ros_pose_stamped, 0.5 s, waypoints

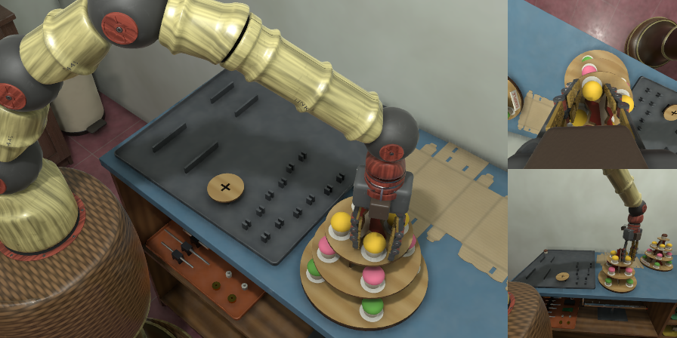R 421 -539 998, -1 0 -100, -47 88 0, 51. Base. Camera -144 -846 1899, 45 50 -74, 68 -73 -7
pose: {position: {x: 0.4206, y: -0.5388, z: 0.9982}, orientation: {x: 0.243, y: -0.970, z: 0.000, w: 0.003}}
gripper: {position: 0.0514}
base: {forward: 0.0000, left: 0.0000, turn_left: 0.000}

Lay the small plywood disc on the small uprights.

pose: {position: {x: 0.4208, y: -0.5326, z: 1.0663}, orientation: {x: 0.243, y: -0.970, z: 0.001, w: 0.002}}
base: {forward: 0.0001, left: 0.0000, turn_left: 0.000}
